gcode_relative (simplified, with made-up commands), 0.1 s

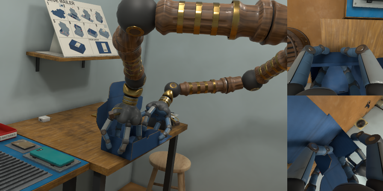R 689 -75 846, 2 79 -61, 2 61 79, 29, tips 0 -23 177, 78 -1 179, 0 26 176, -88 0 180. L 695 137 839, 10 10 -99, 70 70 14, 57, tips 0 37 179, 37 0 179, 0 -39 179, -37 0 179. Base. Camera 78 1113 1309, 47 -86 -21, -86 -50 11

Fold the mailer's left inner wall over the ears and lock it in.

T1 G91 G1 X0.0 Y0.0 Z0.0 A0.0 B0.0 C0.0 S29.6
T2 G91 G1 X1.6 Y0.7 Z16.8 A-1.0 B1.0 C-1.0 S57.7
